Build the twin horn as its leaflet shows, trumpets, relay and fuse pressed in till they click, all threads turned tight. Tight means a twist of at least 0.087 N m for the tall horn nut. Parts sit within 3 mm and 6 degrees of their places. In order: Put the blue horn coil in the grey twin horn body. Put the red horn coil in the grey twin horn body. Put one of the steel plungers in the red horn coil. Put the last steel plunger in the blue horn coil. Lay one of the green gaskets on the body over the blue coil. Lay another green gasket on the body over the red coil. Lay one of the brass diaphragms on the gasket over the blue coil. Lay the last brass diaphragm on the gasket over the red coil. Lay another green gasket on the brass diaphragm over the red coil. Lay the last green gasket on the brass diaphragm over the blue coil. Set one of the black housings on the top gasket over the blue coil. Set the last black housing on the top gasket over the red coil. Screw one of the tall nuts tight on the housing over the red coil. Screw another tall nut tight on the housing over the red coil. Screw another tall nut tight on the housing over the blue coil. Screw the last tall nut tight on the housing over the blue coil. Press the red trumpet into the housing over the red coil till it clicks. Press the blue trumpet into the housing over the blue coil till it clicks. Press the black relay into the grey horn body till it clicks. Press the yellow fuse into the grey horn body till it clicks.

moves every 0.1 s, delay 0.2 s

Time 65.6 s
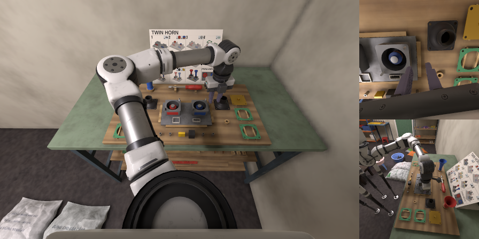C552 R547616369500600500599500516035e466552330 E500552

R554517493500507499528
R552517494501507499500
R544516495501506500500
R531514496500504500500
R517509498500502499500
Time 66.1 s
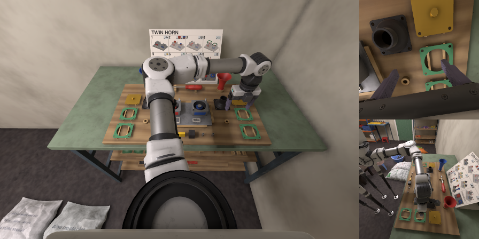C552 R576625365500600500600500503092e491558339 E500552

R506504499
hold
hold
hold
R499507501500501500500
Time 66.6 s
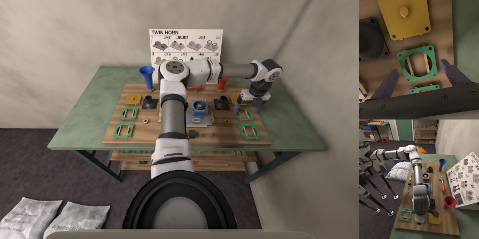C552 R585629364500600500600500499092e499561340 E500552

R499513501
R499511501
R500504500500500500484
hold
R500500500
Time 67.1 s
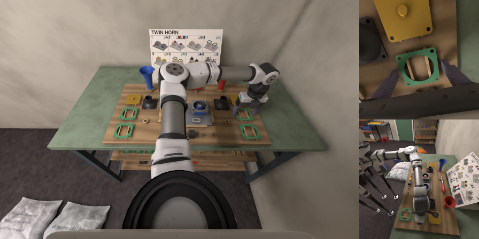C552 R585633364500600500600500498092e499563340 E500552

hold
hold
hold
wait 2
R500494500
R499485500
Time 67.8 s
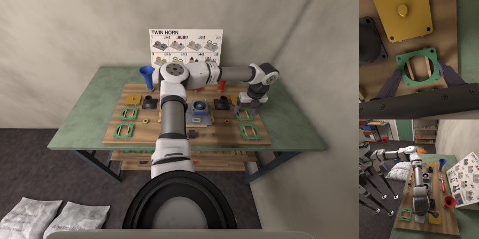C552 R585633364500600500600500498079e499563340 E500552

R493471501
R485461502
R469466504
R453479507
R444491509
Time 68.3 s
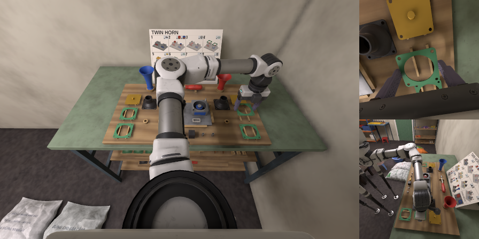C552 R581620365500600500600500498079e492555338 E500552

R442498510
R442500510
R442501509
R443501509
R447501509
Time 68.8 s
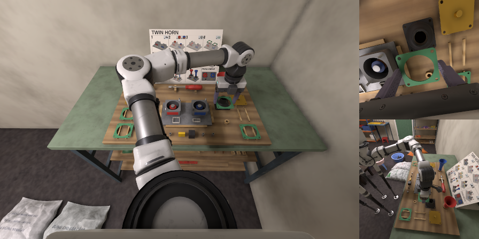C552 R554616369501600500600499498079e471554333 E500552

R459502507
R473504504
R487503502
hold
hold
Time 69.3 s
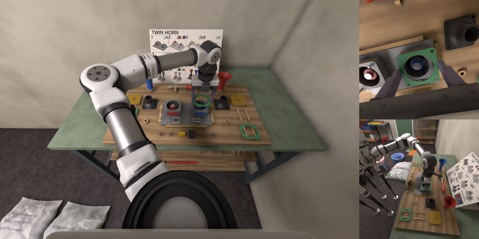C552 R529617373500600500600499498079e454555324 E500552

hold
hold
R500502496
R500504492
R500507494
R500511498
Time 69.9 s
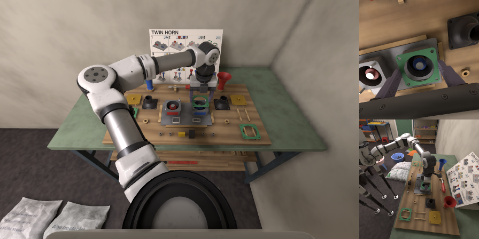C552 R528618372500600500600500498079e453555324 E500552

R500513500
R500511500
R500506500501500500500
hold
hold
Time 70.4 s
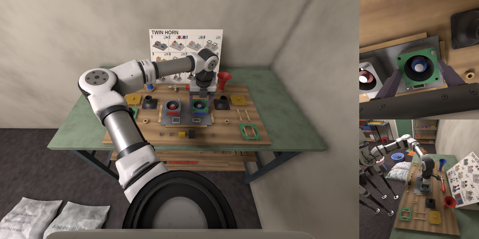C552 R528623371500600500600500498079e452558324 E500552

hold
R500501500500500500510
R500501500500500500506
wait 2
R500492500
R500479500
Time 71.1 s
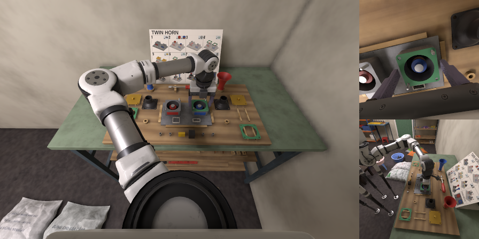C552 R528623371500600500600500498089e452558324 E500552

R508474495
R522481486
R535492479500500500506
R542504476
R543510475
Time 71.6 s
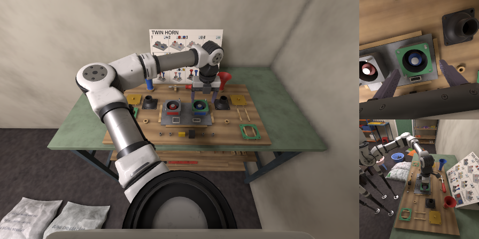C552 R533615369500600500600500498085e454553324 E500552

R543513474
R543513474
R544512474
R544512475
R543513475
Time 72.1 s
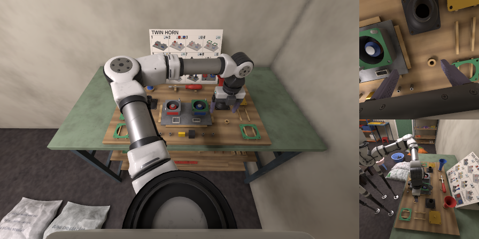C552 R558620354500600501600500499091e472554333 E500552

R542513476
R540512476
R533511480
R522510487
R512507494
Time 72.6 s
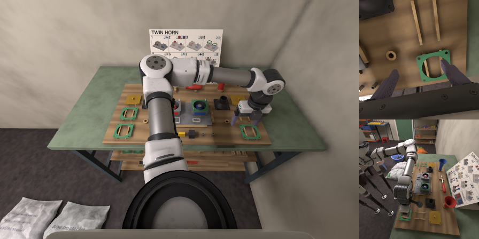C552 R580627340500600500600500498091e492556339 E500552

R505503498
R501501499
hold
hold
R501506500
